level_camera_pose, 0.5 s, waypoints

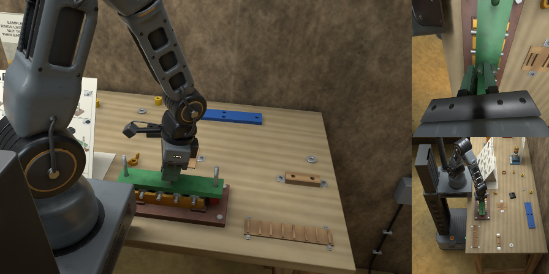R -63 564 615, -17 98 -2, -12 0 99, 17. Base. Camera 1522, 2 60 80, 100 -3 0
R484641404483598498488500599017 B500500500

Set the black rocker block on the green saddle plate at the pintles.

R490636431477597498491500600057
